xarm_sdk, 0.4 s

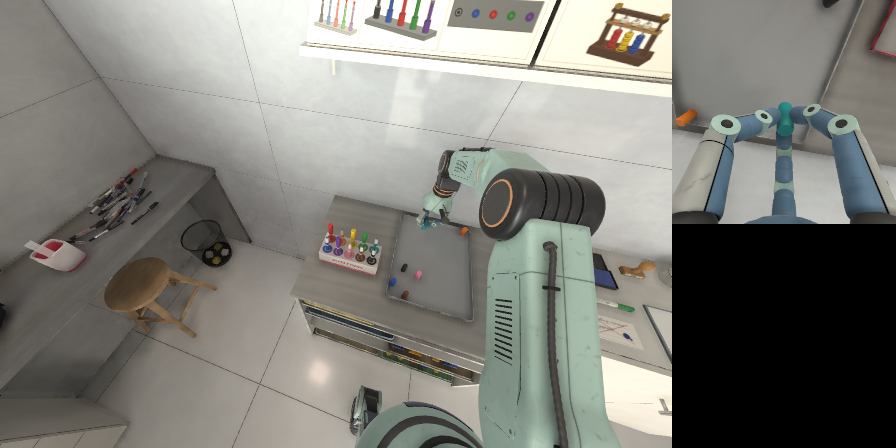R 617 70 142, -5 0 -100, 29 96 -2, 12, tips 0 -12 146, 13 7 146, -13 7 146. Base. Camera 41 233 787, 58 19 -79, 31 -95 0
arm.set_servo_cartesian([616.8, 70.2, 141.5, -179.0, -2.6, 163.2])
arm.set_gripper_position(71)
arm.move_thumb(0.0, -12.4, 146.1)
arm.move_index(12.6, 7.4, 145.9)
arm.move_middle(-12.8, 7.4, 145.6)
base.move(0.0, 0.0, 0.0)

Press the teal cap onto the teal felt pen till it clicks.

arm.set_servo_cartesian([546.4, 162.6, 181.3, -179.5, -1.4, 175.7])
arm.set_gripper_position(0)
arm.move_thumb(0.0, -0.7, 140.1)
arm.move_index(-2.4, -2.4, 137.0)
arm.move_middle(1.9, 0.2, 137.7)
base.move(-0.2, -0.2, 0.0)
